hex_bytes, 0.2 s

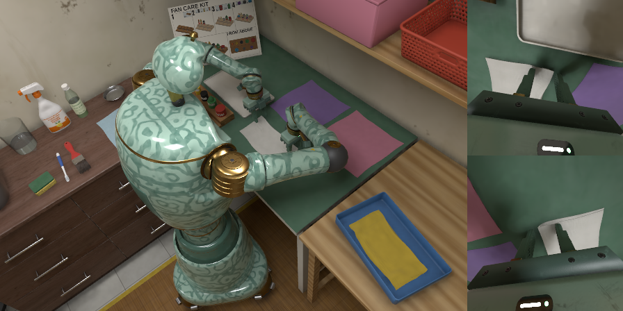R 70 1217 955, -6 99 9, -81 0 -58, 41. L -58 1217 1140, 7 99 -10, 83 0 56, 40. Base. Camera 1237, -11 79 61, 99 14 0

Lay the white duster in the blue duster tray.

80B7F984E8047E97F7B6A80980D84F80880080FB64800800800
